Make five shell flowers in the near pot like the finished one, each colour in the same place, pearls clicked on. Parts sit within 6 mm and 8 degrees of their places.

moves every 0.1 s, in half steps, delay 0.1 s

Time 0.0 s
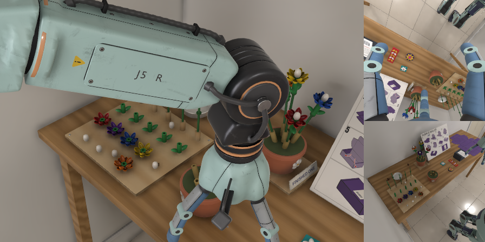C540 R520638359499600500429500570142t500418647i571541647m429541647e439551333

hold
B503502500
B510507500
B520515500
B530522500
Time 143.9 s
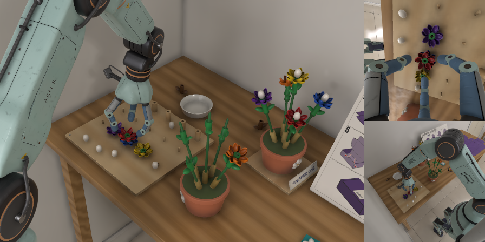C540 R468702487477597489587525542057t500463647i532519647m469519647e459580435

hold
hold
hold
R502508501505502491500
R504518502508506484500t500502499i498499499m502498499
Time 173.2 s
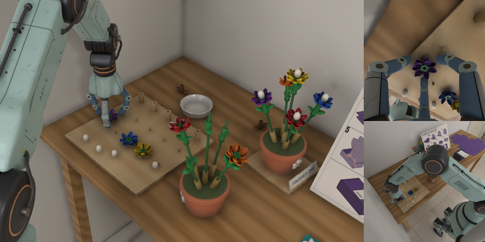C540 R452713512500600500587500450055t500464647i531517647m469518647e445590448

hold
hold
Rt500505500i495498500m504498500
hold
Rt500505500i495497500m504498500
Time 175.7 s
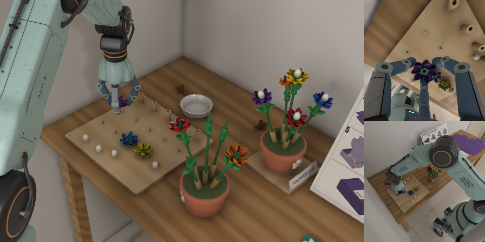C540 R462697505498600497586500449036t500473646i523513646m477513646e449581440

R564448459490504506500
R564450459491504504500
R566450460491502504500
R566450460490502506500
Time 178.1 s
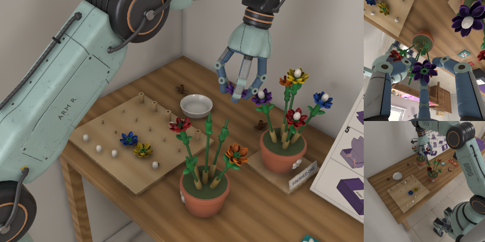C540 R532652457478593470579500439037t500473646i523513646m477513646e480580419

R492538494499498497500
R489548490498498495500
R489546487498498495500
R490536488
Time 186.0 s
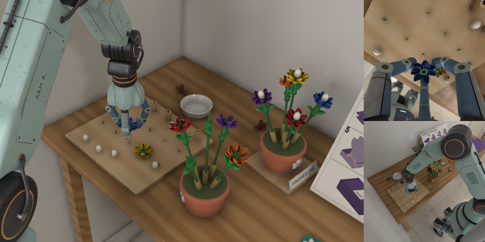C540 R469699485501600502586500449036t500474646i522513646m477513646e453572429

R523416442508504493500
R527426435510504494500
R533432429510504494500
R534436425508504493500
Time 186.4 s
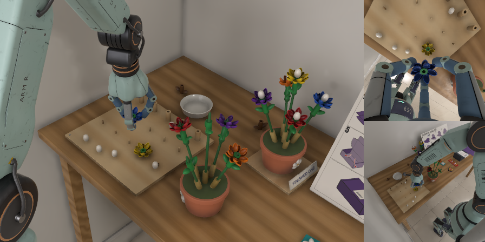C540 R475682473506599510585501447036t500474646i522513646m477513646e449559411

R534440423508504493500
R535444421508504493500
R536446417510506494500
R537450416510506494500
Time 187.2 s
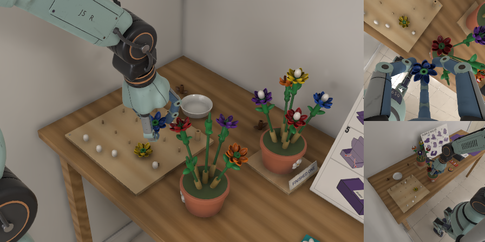C540 R492657436517595525581501441036t500474646i522513646m477513646e426547372

R543460418505504494500
R542470425505504496500
R536488444
R528506467501502498500
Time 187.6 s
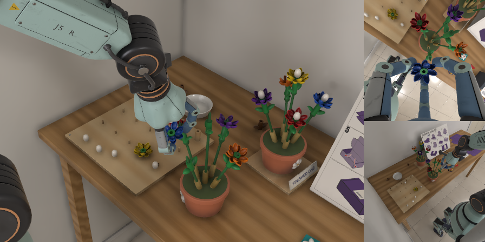C540 R499650421520593530580502440036t500474646i522513646m477513646e417548371

R517508484t500499500
hold
R500500500498500499500
hold
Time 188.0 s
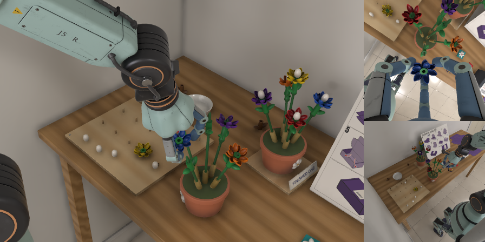C540 R502651418521593530579501439036t500473646i522513646m477513646e418548374

hold
R508524506502500496500
R513548514505500494500
R514550516505502494500
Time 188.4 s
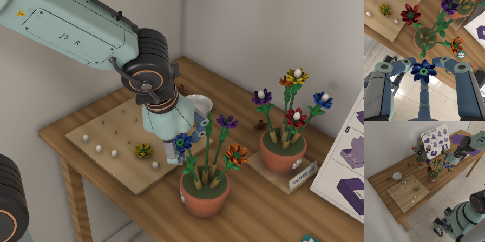C540 R503656420523592531580500439037t500473646i522513646m477513646e422547375

R511544513505502494500
R507532508
R503524506
R505522507
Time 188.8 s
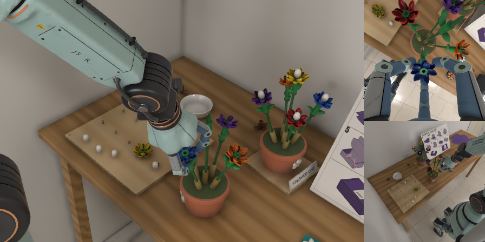C540 R505663422526591533579500439037t500473646i522513646m477513646e428547377

R505524507
R505522507
R503516506
R501510503
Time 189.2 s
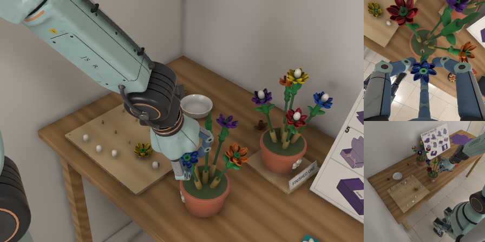C540 R507669424526591533579500439037t500473646i522513646m477513646e434548380

hold
Rt500499500i502501501m498501500
hold
Rt500494501i507504501m494504501
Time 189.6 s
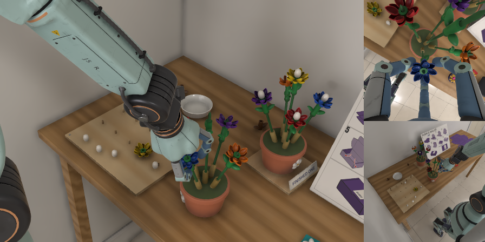C540 R507669424526591533579500439039t500472646i524514646m476514646e435548380

Rt500491500i508505500m492505500
hold
Rm496502500
Rt500499500
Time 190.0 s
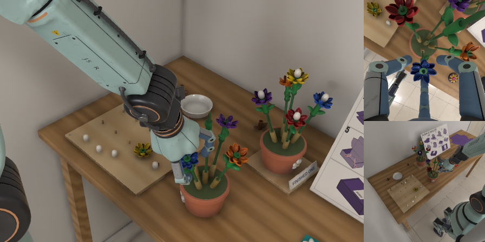C540 R507669424526591533579500439055t500464646i531518646m469518646e435548380

hold
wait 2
R490466488
R480436483
R470438500
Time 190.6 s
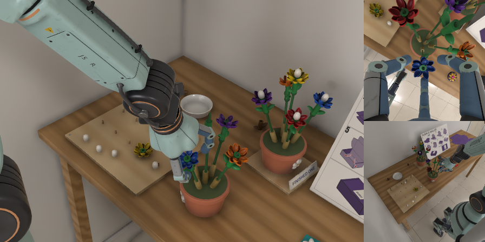C540 R505662422526591533579500439057t500463646i531518646m469518647e427547377

R465458532498502504500
R462478568494506508500
R460492590490508511500
R457502599491508513500
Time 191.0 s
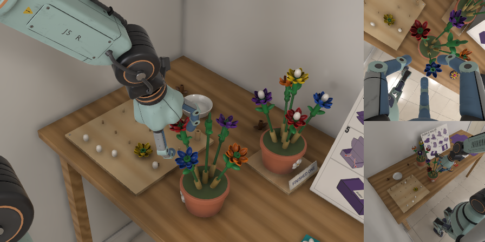C540 R497656431524593529577500437057t500463646i531518646m469518647e423547372

R458508602491510513500
R459516600489510512500
R460526599489510512500
R464540594491510513500
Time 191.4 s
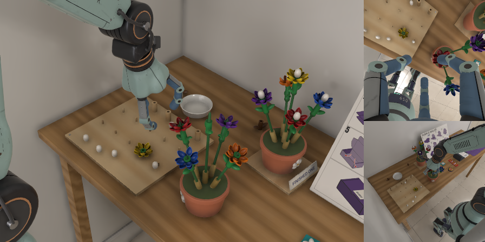C540 R488659453518597519573500431057t500463646i531518646m468518647e435548379

R466556586491510513500
R471574573491508513500
R476586562491510513500
R484596548491510513500
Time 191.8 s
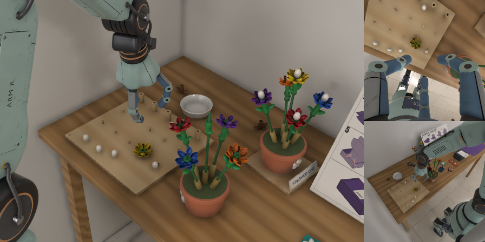C540 R481672470510599510568501426057t500463646i531518646m468518647e445553399

R489602535492510511500
R493602521493508510500
R495598513493506510500
R498580508495504506500
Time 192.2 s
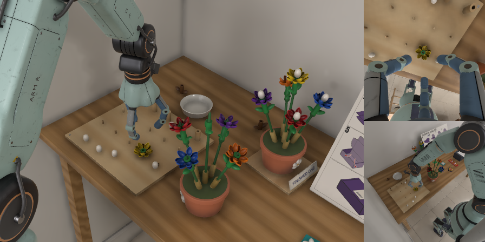C540 R478697477501600501562500421057t500463646i531518646m468518647e455568422

R500558504
R500532500500502500500
hold
hold
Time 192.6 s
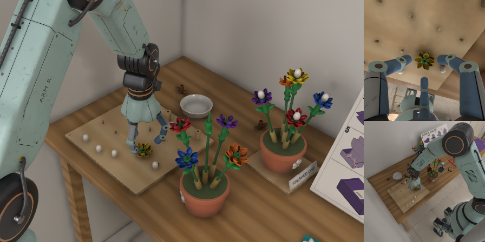C540 R478705477500600500561500421057t500463646i531518646m468518647e458573427

hold
R500518500
R499536497
R501538498
R500530500
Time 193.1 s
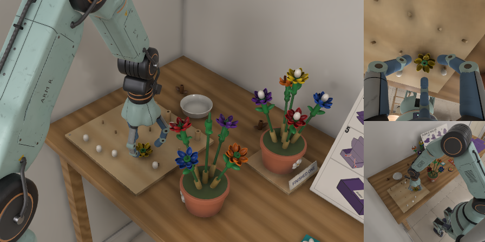C540 R478709477500600500561500420057t500463646i531518646m468518647e459575429

R500518500
R500508500
hold
hold
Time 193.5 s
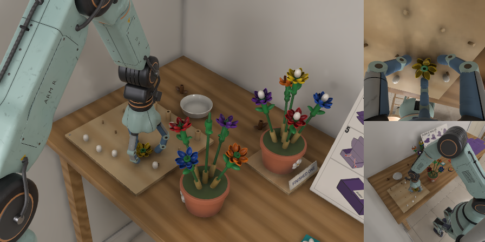C540 R478713477500600500561500421057t500463646i531518646m468518647e460577431

R500500500t500504500i496497500m504497500
hold
Rt500505500i496498500m505497500
Rt500504500i496498500m505498500
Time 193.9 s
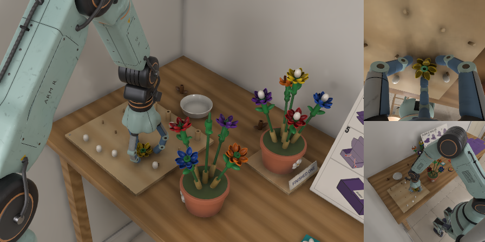C540 R478713477500600500561500421049t500467646i528516646m472516647e460577431

Rt500504500i496498500m504498500
Rt500502499i497498499m503498499
Rm503498499
Rt500502500i498499499
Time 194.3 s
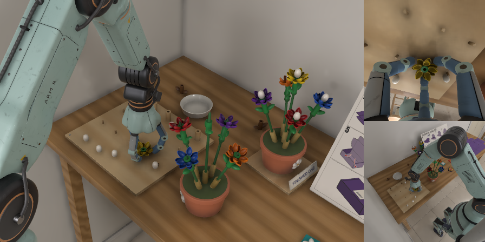C540 R478713477500600500561500421041t500471646i525514646m476514646e460577431

hold
hold
Ri498499500m501499500
Rt500501500m502499500
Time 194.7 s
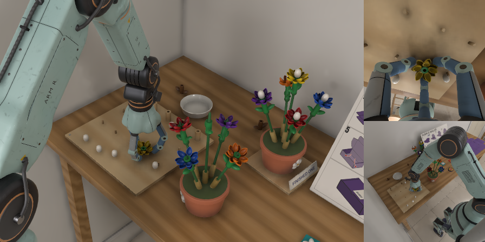C540 R478713477500600500561500421037t500473646i523513645m477513646e460577431

hold
Rt500501500
hold
R500498500m499501500
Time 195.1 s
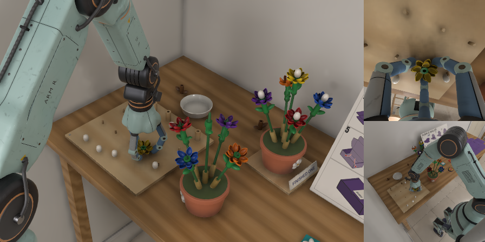C540 R478713477500600500561500421035t500474646i522513646m479512646e460577431

R500484500
R500466500
R502442496
R506424492i500500501
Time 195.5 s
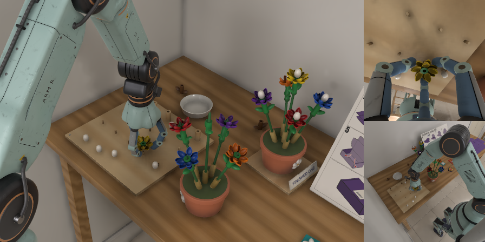C540 R478708477500600500561500421035t500474646i522513646m478513646e459575429

R515414485
R521410477499500502500
R526414473
R530414468
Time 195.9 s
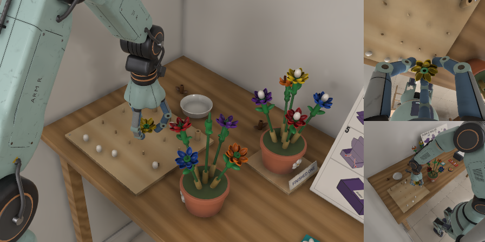C540 R482689473500600500561501421036t500474646i522513646m478513646e455565418

R535416464
R538418461
R541422461
R542422459
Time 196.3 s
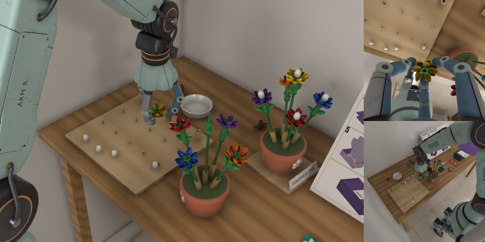C540 R490671465500600501561501421036t500474646i522513646m478513646e452558406

R543426457
R546426456498500499500
R546430454
R547430453
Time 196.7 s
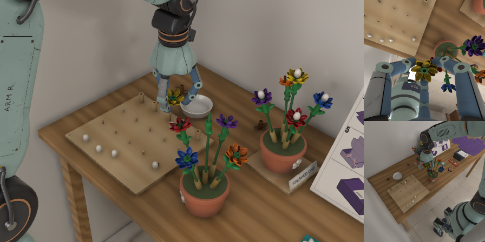C540 R500653454500600500561501421036t500474646i522513646m478513646e448553394

R547430453
R547430453
R549436454
R546448454
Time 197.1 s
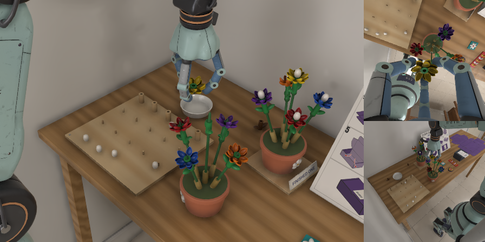C540 R510639445499600501561501421036t500474646i522513646m478513646e446551390

R537472463
R524494476498500499500
R513502489
hold
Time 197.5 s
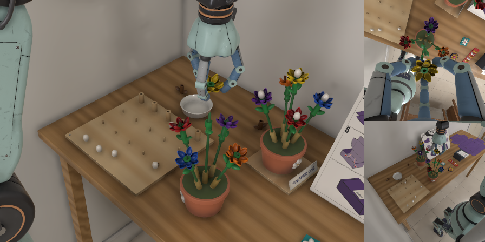C540 R517634438499600500561500421036t500474646i522513646m478513646e447551388

R500500500498500499500
hold
hold
R500528500496500498500
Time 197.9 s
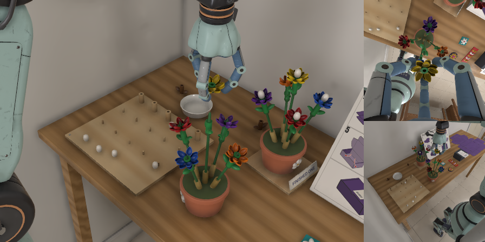C540 R517634438500600499561499421036t500474646i522513646m478513646e447551388

R500554500494500495500
R500556500494500495500
R498546499494500495500
R498532499
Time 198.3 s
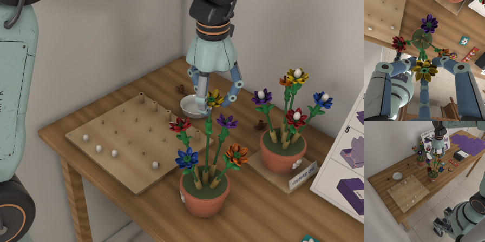C540 R517644437503600495561494421036t500474646i522513646m478513646e449552390

R500526500
R500524500
R500526500
R500524500
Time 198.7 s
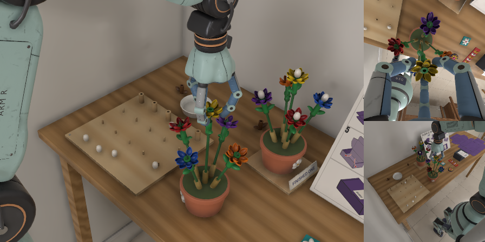C540 R517651437504600494561493421036t500474646i522513646m478513646e450553392

R500518500
R500510500
hold
hold
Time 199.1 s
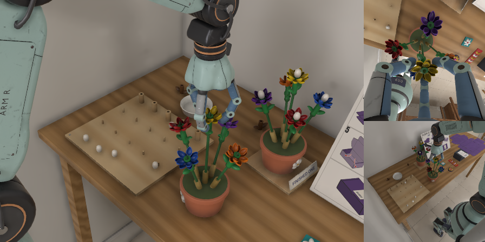C540 R517653437504600494561493421036t500474646i522513646m478513646e451553393

hold
Rt500499500i501501500m499501500
Rt500495500i504502500m496502500
Rt500491500i508504500m492504500
Rt500491500i508505500m492505500
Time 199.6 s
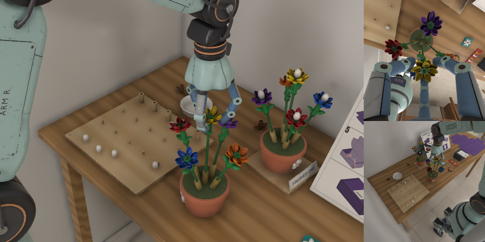C540 R517653437504600494561493421044t500469646i526515647m474515646e451553392

hold
Ri503502500
hold
hold
R499464502
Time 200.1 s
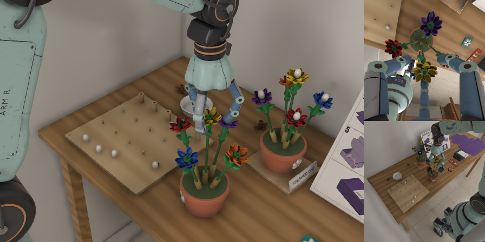C540 R517653437504600494561493421057t500463646i531518647m469518646e451553392

R495426504t500505500i495497500m504497500
R494406508500492500500t500511500i490494500m509494500
R493408514500484500500t500511500i490494500m509494500
R490426531499476502500t500510500i494496500m509495500
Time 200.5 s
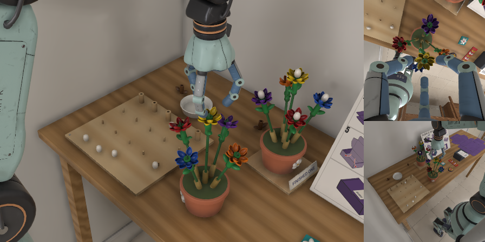C540 R516640438504600494562493422047t500468646i527516647m472516646e447552390

R489456546501470503500t500503499i495497498m504498499
R489502555501466503500t500503500i497498500m503499500
R488542557499466502500t500502500i496498499m502499499
R489566555499464502500t500505498i493496497m507496497
